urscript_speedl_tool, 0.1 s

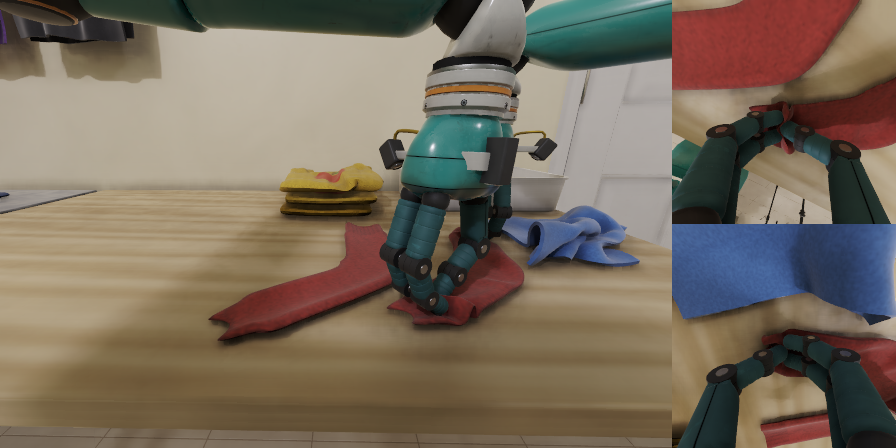R 201 134 394, -1 100 -5, -7 -5 -100, 0, tips 0 -5 139, 12 7 142, -12 6 143. L 88 134 226, -5 100 -3, 87 6 49, 0, tips 0 5 140, 12 -9 143, -12 -8 143. Base. Head 0 17. Camera 927, 0 30 96, 100 0 0

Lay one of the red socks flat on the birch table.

speedl(in_tool([-0.001, 0.008, 0.011, 0.00, 0.00, 0.00]), a=5) # right
rq_move(255) # right
set_thumb([0.000, 0.009, -0.004]) # right
set_index([0.000, -0.014, -0.002]) # right
set_middle([0.000, -0.010, -0.003]) # right
speedl(in_tool([0.000, 0.008, 0.004, 0.00, 0.00, 0.00]), a=5) # left
rq_move(255) # left
set_thumb([0.000, -0.012, -0.004]) # left
set_index([0.000, 0.009, -0.002]) # left
set_middle([0.000, 0.015, 0.000]) # left
set_base([0.000, 0.000, 0.00])
set_head([0.00, 0.00])
